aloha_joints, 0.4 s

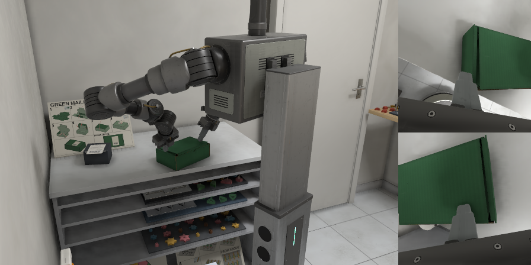R joints 79 25 -119 114 -38 -40 -23, 463 -91 107, 34 30 -89, 16 -95 -26, 0. L joints 67 39 -107 124 -34 -55 -37, 445 139 123, 49 -30 -82, -10 -95 29, 0. Torso joints 918. Base. Camera -750 969 728, 71 -62 -34, -66 -75 -1
[1.161, 0.676, -1.872, 2.165, -0.594, -0.966, -0.637, 0.00, 1.377, 0.430, -2.080, 1.989, -0.658, -0.696, -0.400, 0.00, 0.918, 0.000, 0.000, 0.000]

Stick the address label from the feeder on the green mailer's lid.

[1.162, 0.675, -1.872, 2.163, -0.594, -0.965, -0.636, 0.00, 1.337, 0.429, -2.087, 1.949, -0.611, -0.701, -0.458, 0.00, 0.918, 0.000, 0.000, 0.000]
